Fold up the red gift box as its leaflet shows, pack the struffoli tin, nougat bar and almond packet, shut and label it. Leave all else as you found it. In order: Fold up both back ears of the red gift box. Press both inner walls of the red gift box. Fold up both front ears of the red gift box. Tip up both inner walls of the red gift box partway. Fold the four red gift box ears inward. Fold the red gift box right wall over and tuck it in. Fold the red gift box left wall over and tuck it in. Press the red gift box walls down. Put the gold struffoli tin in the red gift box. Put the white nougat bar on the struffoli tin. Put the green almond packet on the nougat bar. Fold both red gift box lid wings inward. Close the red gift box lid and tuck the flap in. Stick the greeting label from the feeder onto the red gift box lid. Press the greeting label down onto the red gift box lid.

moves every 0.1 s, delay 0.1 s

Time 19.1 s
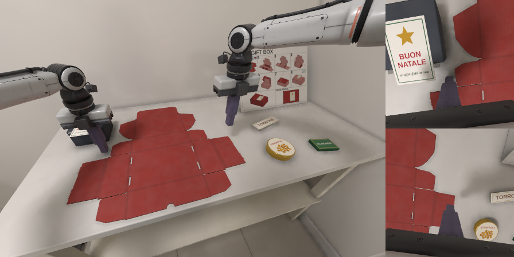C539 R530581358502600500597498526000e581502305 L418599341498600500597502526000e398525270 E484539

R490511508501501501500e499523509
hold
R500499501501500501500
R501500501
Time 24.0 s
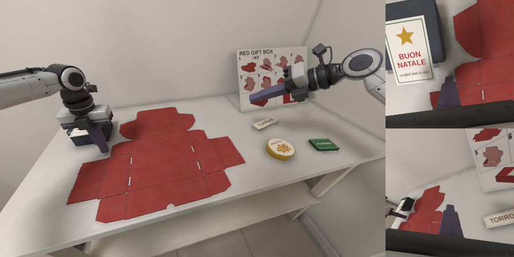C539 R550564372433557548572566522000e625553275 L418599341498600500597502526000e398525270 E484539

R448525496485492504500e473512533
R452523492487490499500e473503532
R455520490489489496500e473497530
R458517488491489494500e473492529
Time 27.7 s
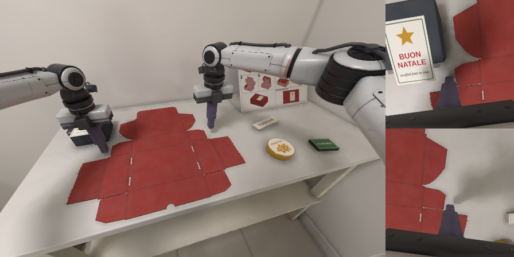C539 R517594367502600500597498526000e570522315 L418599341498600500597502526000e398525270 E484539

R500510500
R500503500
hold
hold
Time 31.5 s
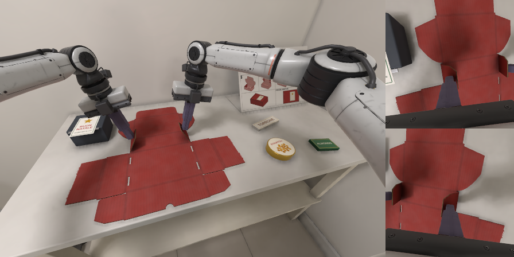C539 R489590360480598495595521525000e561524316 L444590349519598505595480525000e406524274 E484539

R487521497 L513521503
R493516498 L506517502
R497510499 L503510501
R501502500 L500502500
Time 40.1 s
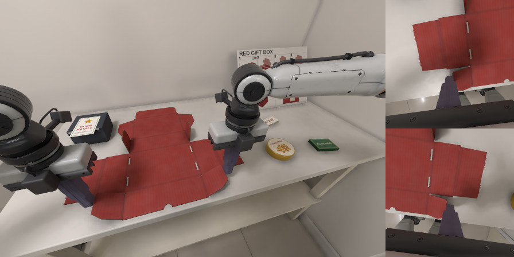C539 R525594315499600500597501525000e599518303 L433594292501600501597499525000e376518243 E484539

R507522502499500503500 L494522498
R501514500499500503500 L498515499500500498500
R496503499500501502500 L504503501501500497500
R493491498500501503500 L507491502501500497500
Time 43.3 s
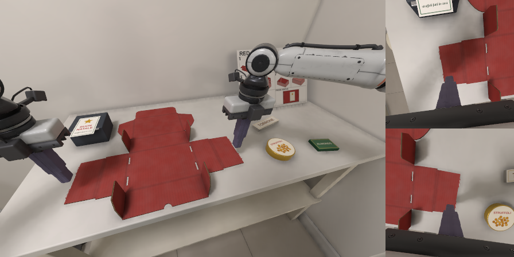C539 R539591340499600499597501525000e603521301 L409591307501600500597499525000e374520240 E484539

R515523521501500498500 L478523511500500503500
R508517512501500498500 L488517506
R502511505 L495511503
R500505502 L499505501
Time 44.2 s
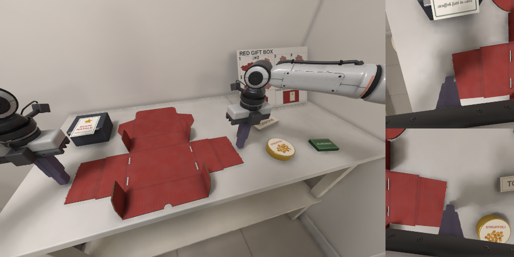C539 R543599346502600500597498525000e603525302 L402599310499600500597501525000e374524242 E484539

R498508500 L500508501
R498505500 L501506500
R497503500 L503503501
R496502500 L505502501
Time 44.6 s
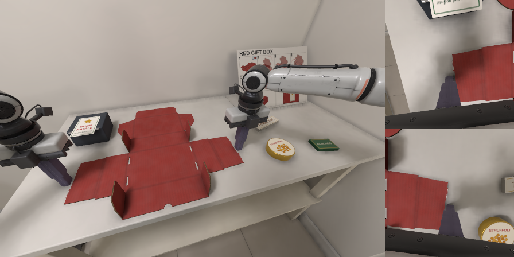C539 R542602346502600500597498525000e602526303 L402602311498600500597502525000e374525242 E484539

R495501499 L506501501
R495501499 L506501501
hold
L502501501
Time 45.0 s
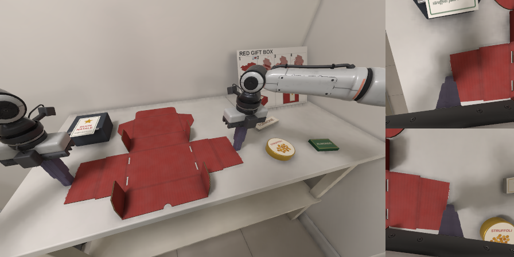C539 R541602346502600501597498525000e601526304 L404602311498600500597502525000e374525243 E484539

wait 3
R498500500 L502500501
R498499499500500501500 L502499501
R498497499 L503498501501500499500
R498495500500500502500 L503495501501500498500
R498492500 L502492501
R497487500e500493498 L503487501e501492499
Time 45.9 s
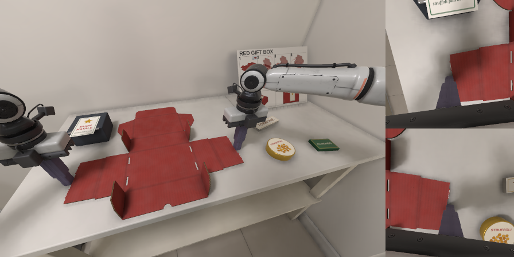C539 R541601346501600501597499525000e602525303 L404601311499600500597501525000e374525243 E484539

R496483499e500491498 L504483501
R495482499e499492499 L505482501
R495483499 L506483502
R496489499 L504489502
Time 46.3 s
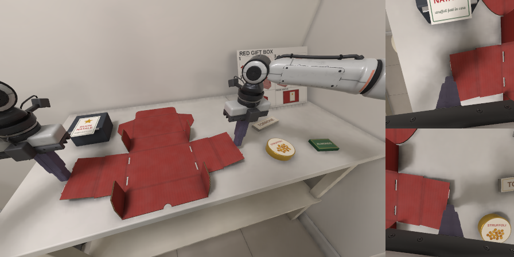C539 R540595346501600501597499525000e601522303 L405595311499600500597501525000e375522243 E484539

hold
hold
hold
R496495499 L504495501
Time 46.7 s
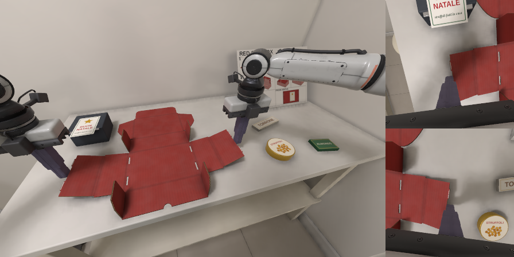C539 R539592346501600501597499525000e601522303 L405592311499600500597501525000e375521243 E484539

R494491498 L507491501
R492490498 L508491502
R492493498 L508493502
R494496499
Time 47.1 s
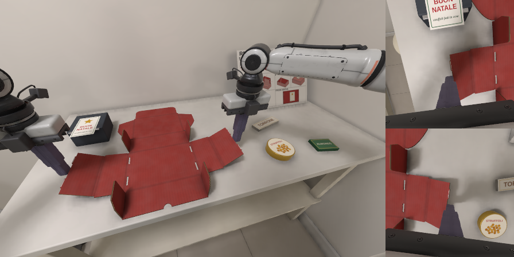C539 R538589345501600501597499525000e600520303 L407589312499600500597501525000e376520244 E484539

L504499501
hold
hold
R495497499 L505497502
R493495498 L507495502
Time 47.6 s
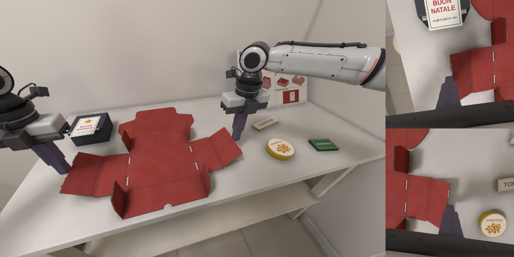C539 R537588345501600501597499525000e599520304 L407588312499600500597501525000e376519244 E484539

L507496502
L503500501
R502505500 L498505499
R507511502 L493510498
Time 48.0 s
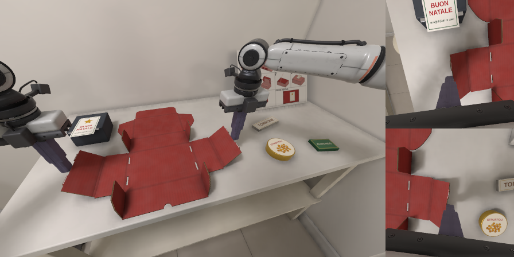C539 R536587345501600501597499525000e598519304 L409587312499600500597501525000e377519245 E484539

R509515502 L492514498
R508516502 L492516498
R509511501 L492512497
R510505500 L491506496
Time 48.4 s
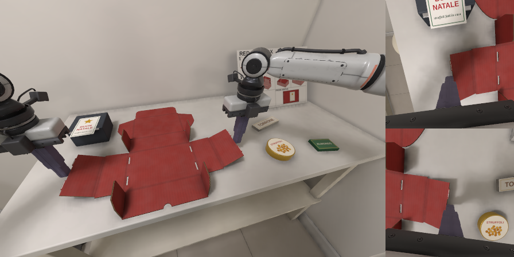C539 R539592346500600501597499525000e601522303 L405592311499600500597500525000e375521243 E484539

R512500498 L491500492
R512497495 L492496489
R509492493 L495492489
R506491492 L499491491
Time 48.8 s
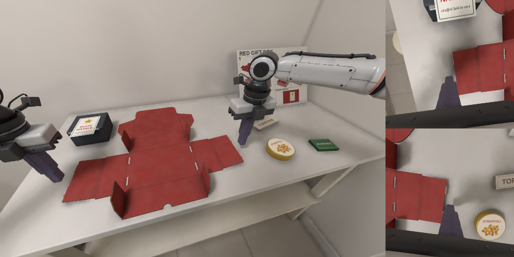C539 R544593345500600501597500525000e605523300 L402593308500600500597500525000e373522239 E484539

R503494495e503495496 L500494495
hold
L500500500
hold
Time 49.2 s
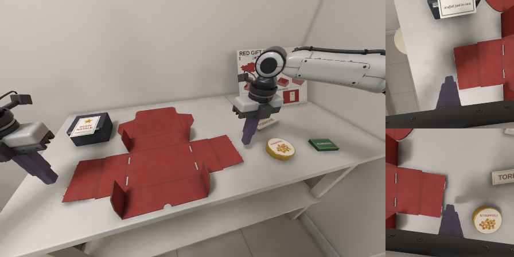C539 R546590343500600501597500525000e607522298 L401590306500600500597500525000e372522236 E484539

L501500500500500500540
L507499500500502499540e501496500
L514496501501505499540
L525492501501508498540
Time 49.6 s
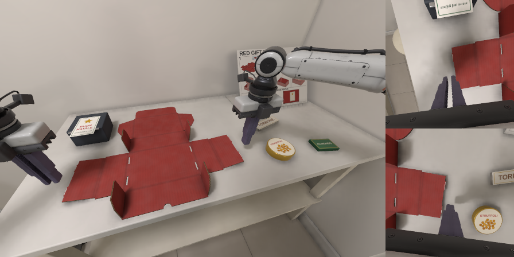C539 R546590343500600500597500525000e607522298 L404590306501600501597499523021e372521237 E484539

L536490501501512497532
L546488502502515496500
R499500499 L552487502503517496500e511491516
R497499496 L554486502503517496500e513489518
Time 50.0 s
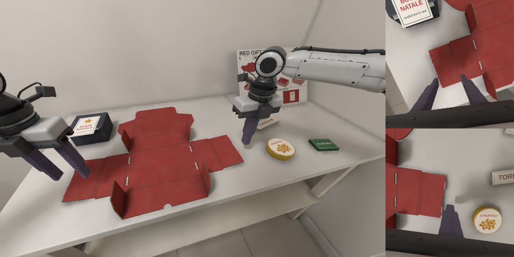C539 R546590343500600500597500525000e607522298 L421585306505600503600494504064e375519241 E484539

R494497491 L555485503503517495500e515492521
R488495484 L554486503503518495500e516493521
R483494477 L553488504503519495500e518495522
R478493470 L549492509505522494500e517499521
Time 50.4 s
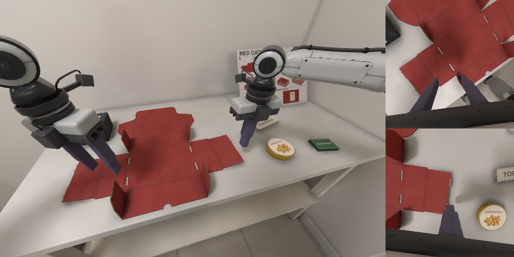C539 R542589337500600501597499525000e606521298 L445579308513599505596489476064e382515250 E484539

R476491466 L546498514507525493500
R474490465 L542504519510527493500
R474491465 L539508524512530492500
R475491465499500501500 L536511526513531491500
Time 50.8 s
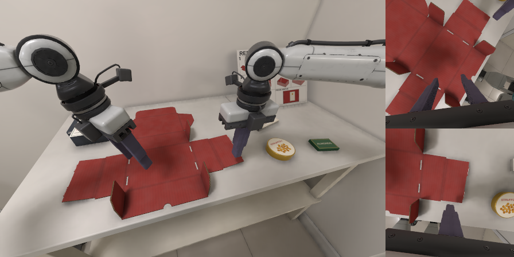C539 R531585322501600501597499525000e603518300 L465579314525596509578486439064e389517260 E484539

R475491464e484486505 L536513526513531492500e512521517
R474491465e480483506 L537517524513528493500e515521517
R475492466 L536521521512524493500e516524517
R477497468 L532525517510518494500e513525513
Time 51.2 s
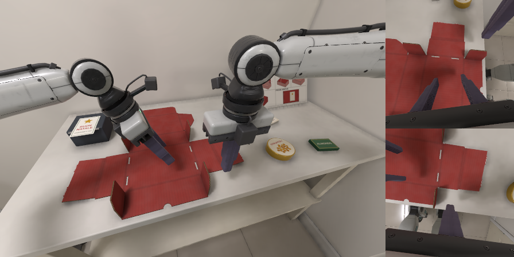C539 R520581307500600501597500525000e596512303 L481585325541591511542493409064e395526268 E484539

R481503472 L526528512507512495500e513523511
R486513480 L517528508505507497500
R491522487 L510526504503503498500
R495525494 L504520502
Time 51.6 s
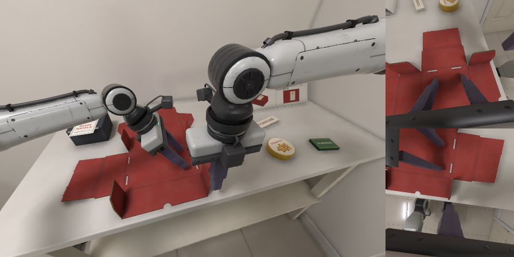C539 R512583296500600501597500525000e587508305 L491596330548587512525499403064e401536273 E484539

R498523499 L501515501
R499516502 L499514500500500501500
R499509504 L499516500
R499503508
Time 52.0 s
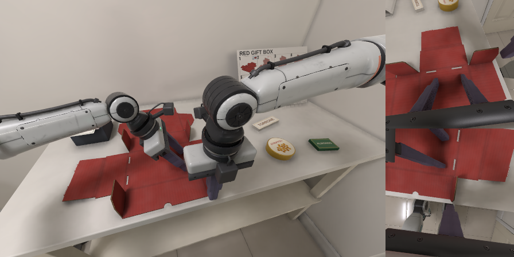C539 R511592296500600500597500525000e584512309 L492599331550586513525500403064e401539274 E484539

R498500510
R498495510
R497490510
R496486515e499492498
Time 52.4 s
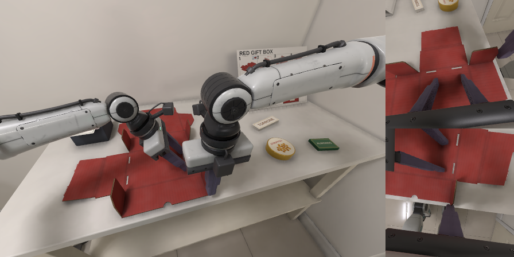C539 R510591299500600500597500525000e584512309 L492599331550586513525500403064e401539274 E484539

R495484520
R493485526500500500500
R491487530499500500500
R491492532499500500500
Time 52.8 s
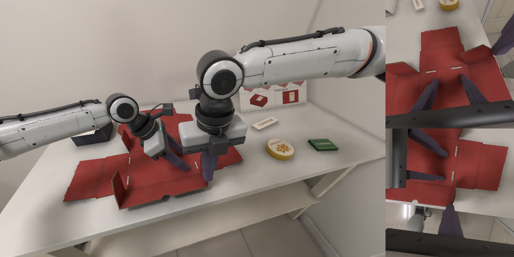C539 R508585306500600498597500525000e583511309 L492600331550586513525500403064e401540274 E484539

R492498532499500500500
R492504532499500500500
R493510529499500499500
R494513524498500499500e489505505
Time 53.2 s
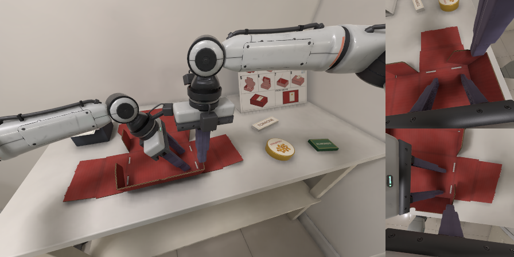C539 R505582319501600496597500525000e579512311 L492600331550586513525500403064e401540274 E484539

R496514517
R498507510
R500501504501500501500
R501493503503500501500
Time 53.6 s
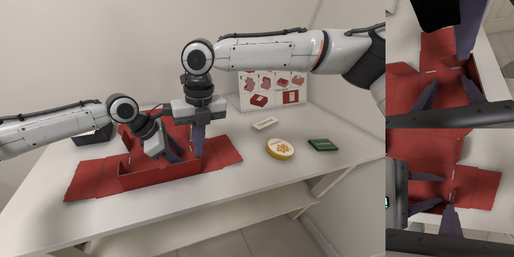C539 R503584324502600494597500525000e575513312 L492600331550586513525500403064e401540274 E484539

R500484506505500501500
R497481514507500502500
R494483525508500502500
R491488540508500502500
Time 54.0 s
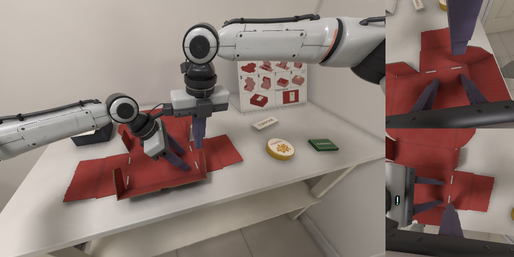C539 R502577328499600503597500525000e576510311 L492600331550586513525500403064e401540274 E484539

R488494550508500503500e486497502
R486500557508500503500
R485503560507500502500
R485508559506500501500
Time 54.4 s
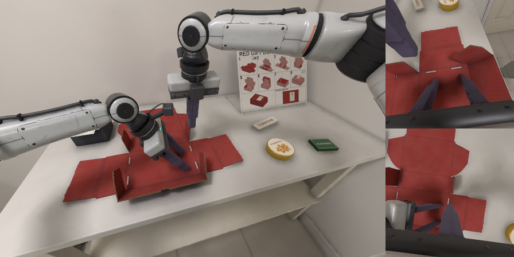C539 R497574350496599514597500525000e570509312 L492600331550586513525500403064e401539274 E484539

R486512557505500501500
R488521549e471516505
R490529539503500501500
R493531526
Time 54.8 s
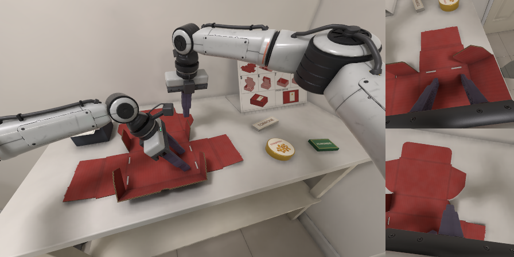C539 R492581372495598519597500525000e557516315 L492600331550586513525500403064e401539274 E484539

R497529514501500500500
R499522506
R500514502
R500507500
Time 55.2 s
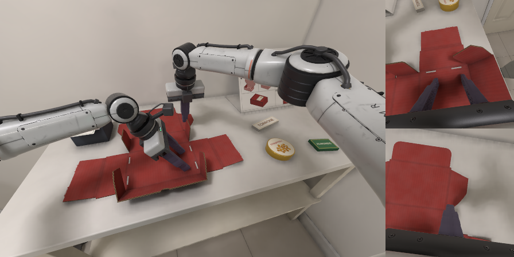C539 R490591377495598520597500525000e552523317 L492600331550586513525500403064e401539274 E484539

hold
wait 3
R500502501
R501503502
hold
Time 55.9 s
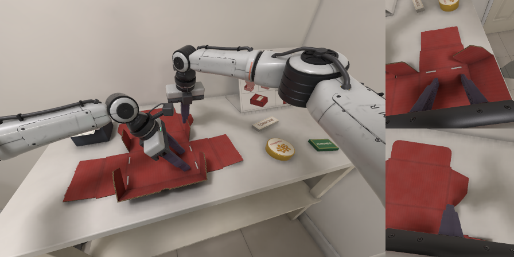C539 R490592377495598520597500525000e552524317 L492600331550586513525500403064e401539274 E484539

R500502502
hold
hold
R500502498
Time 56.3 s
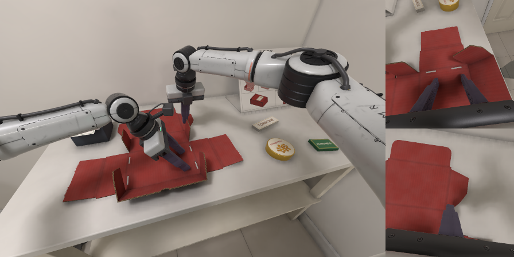C539 R490592377495598520597500525000e552524317 L492600331550586513525500403064e401539274 E484539

R501502496500499500500
R502501495
R502500494
R502497492
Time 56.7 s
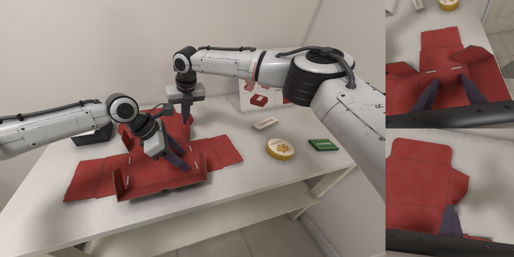C539 R491592376494598521597500525000e554523317 L492600331550586513525500403064e401539274 E484539

R502493489
R503490485500500500500e512487497
R504488481502500501500
R506488476502500501500
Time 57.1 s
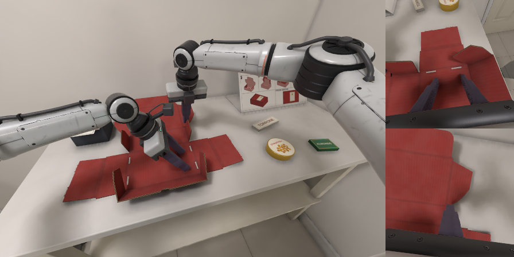C539 R492587372494597524597500525000e558519316 L492600331550586513525500403064e401539273 E484539

R507492473501499500500
R507497471502499500500
R507501470502500500500
R508505470501500500500e517492494
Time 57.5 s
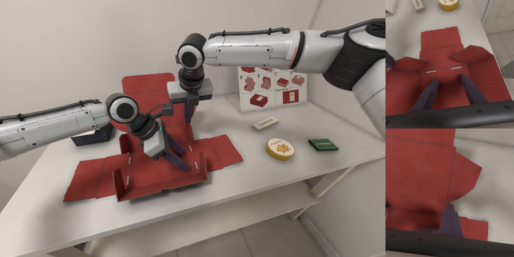C539 R494581361491595531597500526000e568514314 L492600331550586513525500403064e401540274 E484539

R508509472501500500500
R507513474501500500500
R506514478500500500500
R505514483
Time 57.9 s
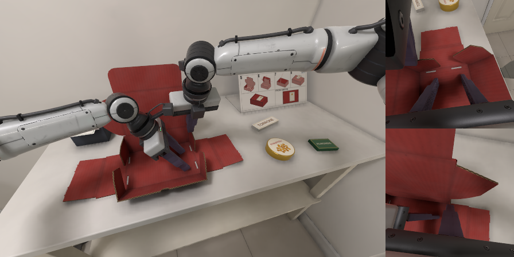C539 R497582350490593536597500526000e576511311 L492600331550586513525500403064e401540274 E484539

R504512488
R504512491
R503512494
hold
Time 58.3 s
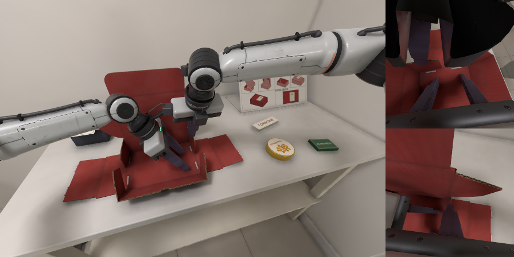C539 R498583346490592537597500526000e578511311 L492600331550586513525500403064e401540274 E484539

hold
L500513499
L499508499
L495498498498500504500
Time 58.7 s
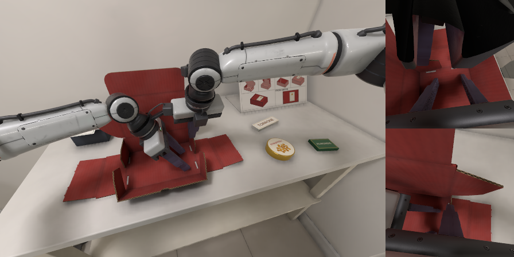C539 R498584345490593536597500526000e578511311 L492600331550586513525500403064e401539274 E484539

L490487496498500506500
L482474493498499509500
L474468488497500512500e498467496
L467468483496500514500e496466493
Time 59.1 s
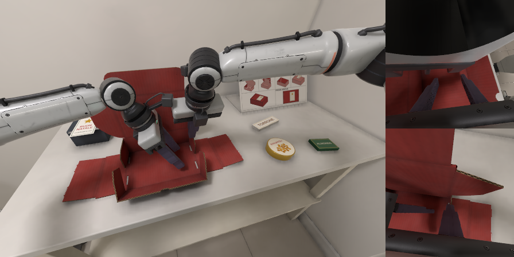C539 R498584345490593536597500526000e578511310 L486592328540591511526500403064e401534273 E484539

L462472478495500515500e495469491
L459476474495500516500e493471488
L458480472496500516500e491475486
L458486470496500514500e488481484
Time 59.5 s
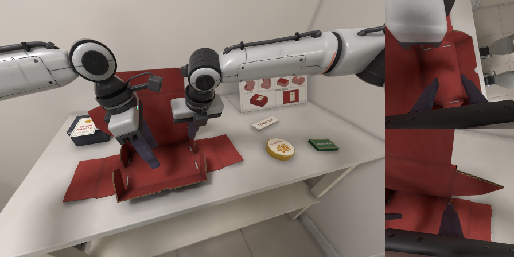C539 R498584345490593536597500526000e578511310 L469580318518598505526501403064e398520269 E484539

L460492470496500512500e485487483
L466502474496500509500e484495484
L473511480497500506500
L481515492498500504500
